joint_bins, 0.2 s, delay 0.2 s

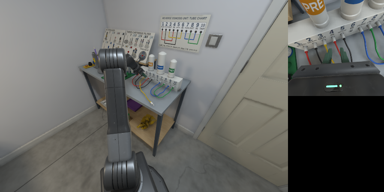R joints 15 46 60 -41 59 79, 679 -354 93, 14 -63 -76, -98 -22 0, 26. Torso joints 279. Camera -89 -34 512, 72 -30 -62, -38 -92 0

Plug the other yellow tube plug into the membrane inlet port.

126 123 136 131 155 166 60 128
